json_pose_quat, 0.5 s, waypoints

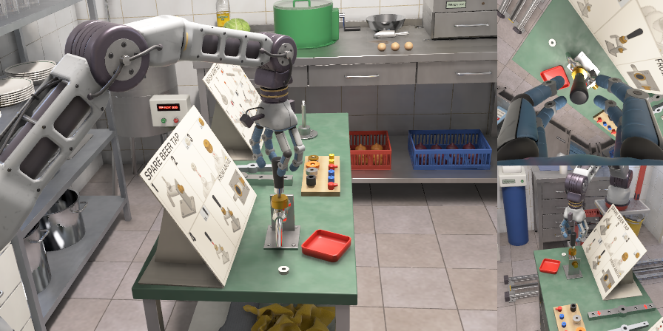R 783 -463 207, 0 0 -100, 69 73 0, 46, tips 19 -31 146, 18 31 147, -18 30 146, -18 -31 147. Camera -429 -574 754, 90 13 -41, 11 -99 -7
{"arm": {"position": [0.783, -0.463, 0.207], "rotation": [0.002, -0.370, -0.929, -0.002], "gripper": 0.046, "thumb": [0.019, -0.031, 0.146], "index": [0.018, 0.031, 0.147], "middle": [-0.018, 0.030, 0.146], "ring": [-0.018, -0.031, 0.147]}}

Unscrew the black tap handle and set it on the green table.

{"arm": {"position": [0.783, -0.461, 0.206], "rotation": [0.003, -0.823, -0.568, -0.002], "gripper": 0.045, "thumb": [0.019, -0.032, 0.146], "index": [0.018, 0.031, 0.146], "middle": [-0.018, 0.031, 0.147]}}
